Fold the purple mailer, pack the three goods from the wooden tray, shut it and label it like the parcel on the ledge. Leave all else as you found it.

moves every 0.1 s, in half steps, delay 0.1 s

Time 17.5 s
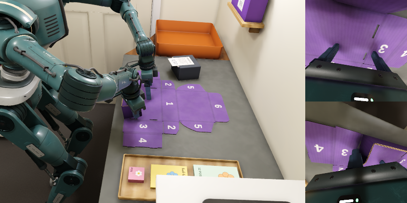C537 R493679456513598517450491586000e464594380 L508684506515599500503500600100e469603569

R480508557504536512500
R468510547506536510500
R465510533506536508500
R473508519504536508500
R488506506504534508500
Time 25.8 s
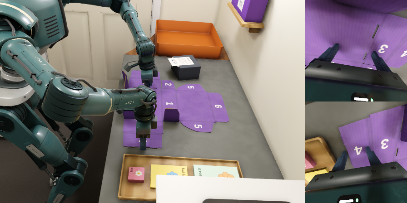C537 R501684426501600504500496600057e458596373 L508684506515599500503500600100e469604569

R503500518
R503494514e502492502
R503484516
R503478518
R501472522506498500500
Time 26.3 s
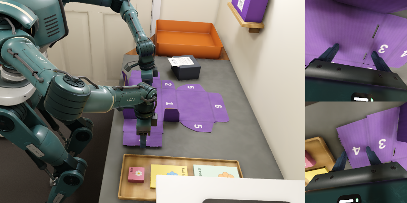C537 R501682427501600504500496600058e459595373 L508684506515599500503500600100e468603569

R501466528
R501462534
R502462542508500502500
R502468550510500502500
R500476554510498500500
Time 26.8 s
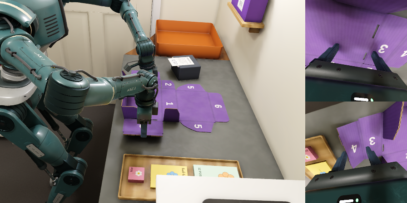C537 R501672432501600505500495600058e459591373 L508684506515599500503500600100e468603569

R500484558514498499500
R500494558518500501500
R502504554518500501500e510502512
R502506544514500501500e508504510
R502490508e494496492
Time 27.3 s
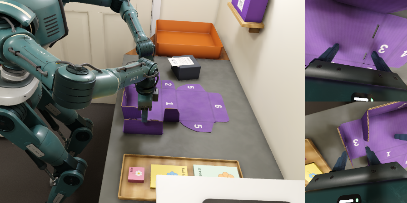C537 R501667445501599514499486599056e462590377 L508684506515599500503500600100e468603569

R501472470506500500500
R504490432
R503528412
R503568430
R505582466
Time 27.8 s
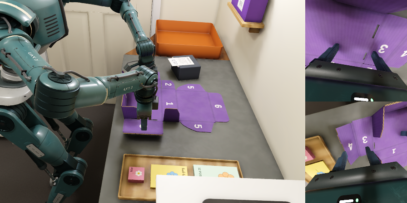C537 R501668432501598518500482598056e455590369 L508684506515599500503500600100e468603569

R504550512
R504500548502500500500e525496521
R502482564
R500482562
R502474556
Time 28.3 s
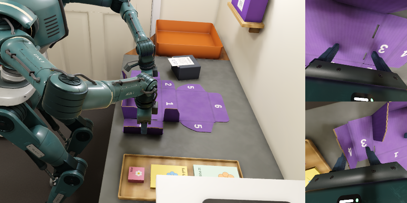C537 R501674439501598519500481598056e458593372 L508684506515599500503500600100e469603569

R502462552498500500500
R500454558
R501454570500500502500
R501468576
R503482578e536492553
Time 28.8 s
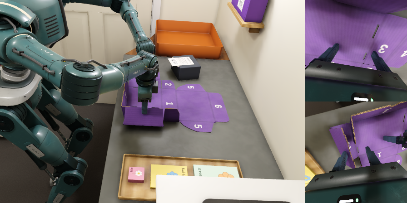C537 R501663455501598517500483598056e465590381 L508684506515599500503500600100e469603569

R503496570e532492551
R502504554
R502502494498500500500
R504494438496500500500
R505500412496500500500
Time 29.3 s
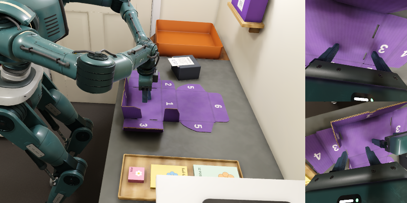C537 R501661464501599516500484599056e472589390 L508684506515599500503500600100e469603569

R505508414496500500500 L496524502498502502460
R503510422494500500500 L496504502
R503498430494500500500e468488459 L496478502498502500460
R500464446496500500500e473474469 L496438502498500498460e498490512
R499436474496500500500 L490410506496500496460e495452530
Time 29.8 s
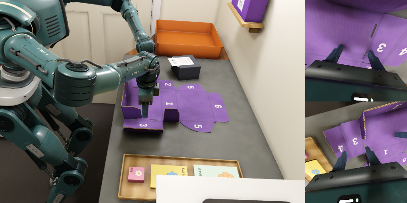C537 R502660443501599512500488599056e462588376 L507681506514599500503500600072e468602570

R503452532494500496500 L473416523496500496460e488440546
R509486584492500494526 L453432538498500496460e474456561
R512514608492500492500 L432452543498500496460e464472567
R512532604494502490500 L417470537498498496460e462484561
R511556592496502490500 L409486529498498496500e464494549
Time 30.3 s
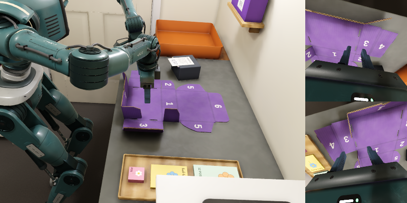C537 R504654458506600506499494600069e469583386 L495662514518598497503503600027e463591584

R513574576494500492500 L407498523e467500541
R516592549494500492500 L403508522498500498500e467508537
R517596527494500490500 L409518519498500498500e469518533
R510562510 L444546512498498496500e481528519
L482580507498498496500
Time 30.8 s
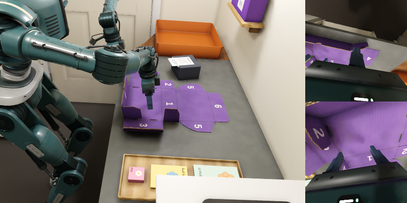C537 R507675473514599500499500600082e478592406 L471663519522597494502505600000e454592595

R502504498 L506596504498498498500
L514592501498500498500
L508556502498500498500
L502518500
hold
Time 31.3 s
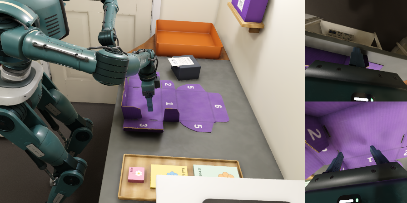C537 R508676473514599500500500600082e478594407 L471683520524597493502507600000e452604595

hold
hold
hold
R498498500
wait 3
R500524498
R500550498 L504500502
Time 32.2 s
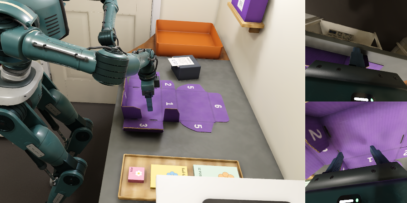C537 R507676473514599500500500600082e478593407 L471683520524597493502507600000e452604595

R500560498 L519498517
R500552500 L535494533
R498538500 L549490532496500502500e487472520
L561490520492502504500e494474512
L564490504488502508500e502480504
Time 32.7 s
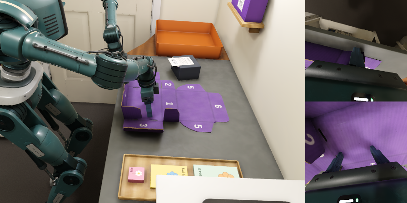C537 R508684473515599498500502600082e478599409 L477681525524597492502508600000e449600598

L562490488486502511500e514490489
L557492466488502510500e529496473
L548494450494502510500e542498456
L534498441498502508500
L516502439498500506500
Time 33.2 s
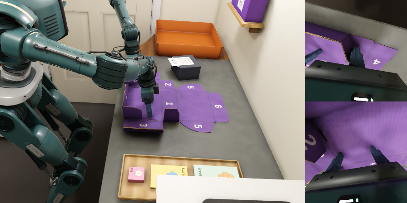C537 R508684473515599498500502600082e478599409 L492679520515597483502517598000e455598593

L496506440500500506500
L482508443500500504500
L470510455
L465510469500500502500
L473508483
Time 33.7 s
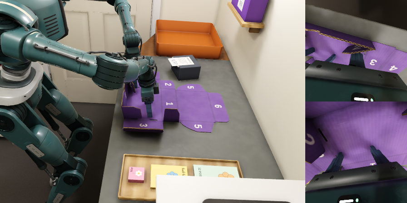C537 R508684473515599498500502600082e478599409 L490680505511598482502517598000e462601582

hold
L516500509
L539496525
L544494540498500498500e489484522
L534494553500500496500e481480535
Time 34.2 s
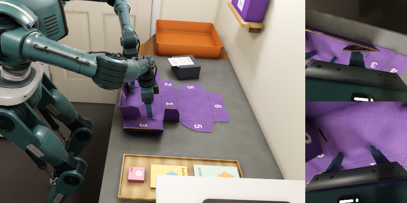C537 R508684473515599498500502600082e478599409 L490680505511598483502517598000e462601582

L514496568500500494500e468488547
L505500574500500494540e460488553
L538500563504500502540
L582498543508500510540
L605500526511498514540
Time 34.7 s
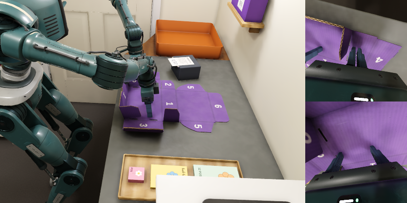C537 R508684473515599498500502600082e478599409 L494679521515597483503517598006e456597593

L611506520511498516537
L607518512509500514500
L598526506508500512500
L566522504506500508500e530514431
L528512501502500504500
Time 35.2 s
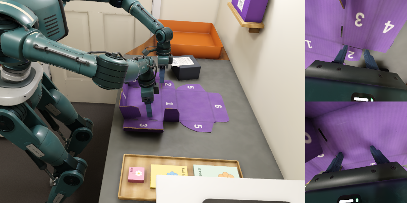C537 R508684473515599498500502600082e478599409 L524681528502600492500508600055e467601574

hold
hold
hold
hold
hold
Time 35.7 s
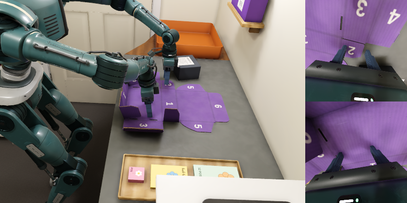C537 R508684473515599498500502600082e478599409 L527682528500600493500507600056e468601570

L506506500
hold
hold
hold
L504516500
L504524498
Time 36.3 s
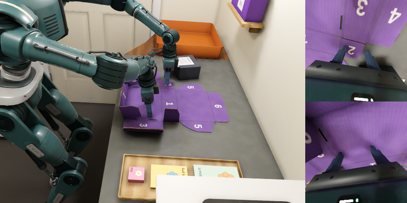C537 R508684473515599498500502600082e478599409 L527682528500600493500507600056e469601570

L502518492
L503508486
L503508482
L503506480
L501500486
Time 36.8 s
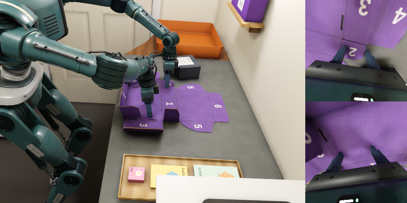C537 R508684473515599498500502600082e478599409 L528685526500600494500506600057e469603567

L502494488
L502486488
L501480486
L501474480
L501468476494500500500
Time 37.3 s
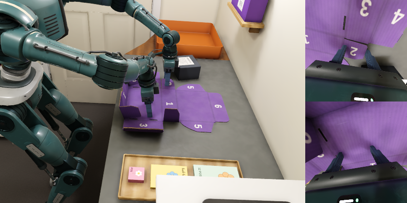C537 R508684473515599498500502600082e478599409 L528682526500600495500505600058e469601568

L501464470490500500500
L501464464488502500500
L500466456488502500500e506482496
L500472452486500503484
L500482452484500503500
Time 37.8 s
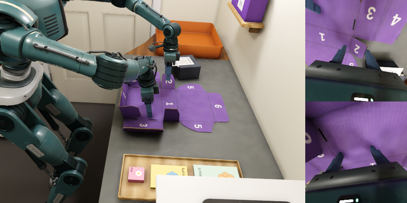C537 R508684473515599498500502600082e478599409 L528671520501599490500510599057e470596569

L500494456484500501475
L500506456486502501500
L500516456488502502480
L500526458490500502500
L501536462494500502481
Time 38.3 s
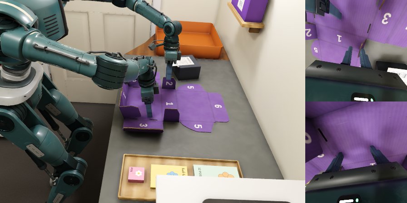C537 R508684473515599498500502600082e478599409 L528667508501598479500521598019e471597566

L503548470
L503556474502500500500
L503560484508498500500
L504558488512500502500
L504538494508500502500e503508470
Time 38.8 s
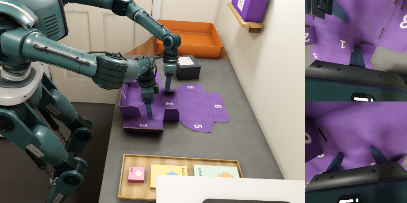C537 R508684473515599498500502600082e478599409 L527679500501598479500521598000e472604558

L504514498
L506486506
L509464514500500500500
L511448528504500500500
L513446540508500500500
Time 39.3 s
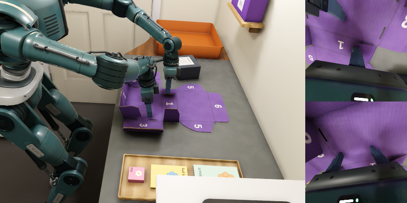C537 R508684473515599498500502600082e478599409 L528678501500598482500518598000e472602556

L518454549512500502500
L516466553516500501540
L494470558512500502540e491466540
L470472561504500502540e479464573
L454490568500500500540
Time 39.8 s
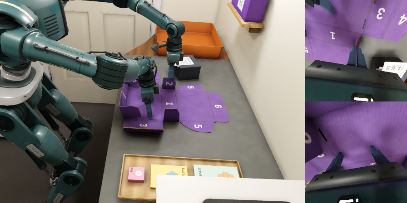C537 R508684473515599498500502600082e478598409 L529666514500600493500507600009e472594563

L449514572500500500538
L445532570
L444540566
L442548562
L446552558502500502500
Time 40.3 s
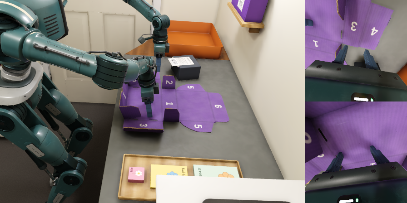C537 R508684473515599498500502600082e478599409 L514669533501600493500507600054e461592586

L452562554e465514539
L462566547
L479542529
hold
L504504500
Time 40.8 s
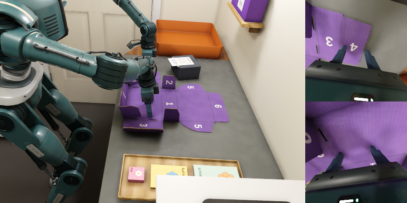C537 R508684473515599498500502600082e478599409 L502682546501600494500506600056e452596596

hold
hold
L502502500
L502508500
L504518498
L504522494
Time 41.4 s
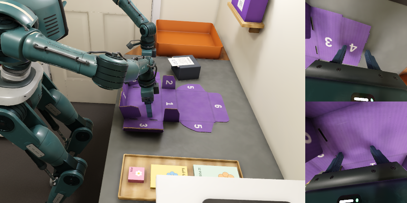C537 R508684473515599498500502600082e478599409 L502683546501600494500506600056e452597596

L504514488
L503508482
L503508478
L503504480
L503498486
